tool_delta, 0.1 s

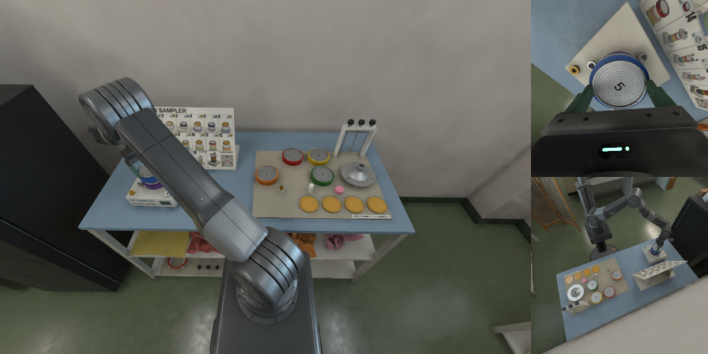R -489 658 621, 0 100 0, 60 0 80, 96. Base. Head 1 49. Camera 1571, 0 76 65, 100 0 0

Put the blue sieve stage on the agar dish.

R500500502500500500492 E499500
